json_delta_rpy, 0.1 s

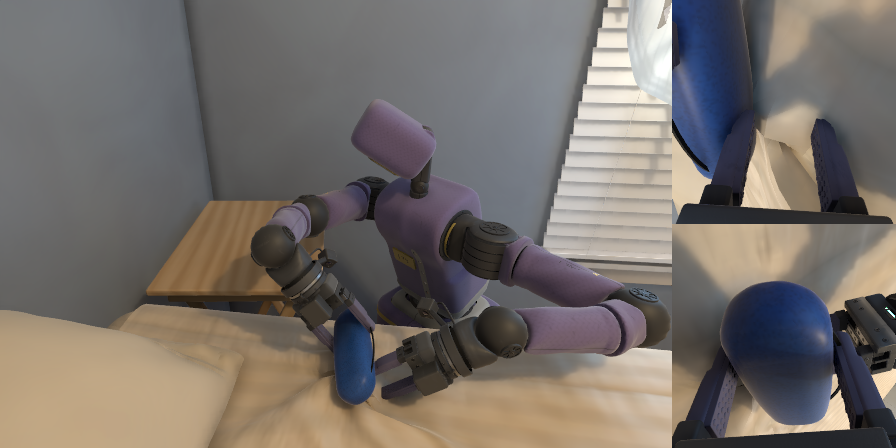R 442 141 754, -37 56 -75, -57 50 65, 57. L 446 214 723, 65 -55 -53, -36 39 -85, 36. Camera 747 487 1172, -56 -70 -45, -78 63 0

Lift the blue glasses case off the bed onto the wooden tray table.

{"right": {"position": {"x": 0.0, "y": 0.1, "z": 0.0}, "grip": 0.71}, "left": {"position": {"x": 0.0, "y": 0.1, "z": 0.0}, "grip": 0.67}}
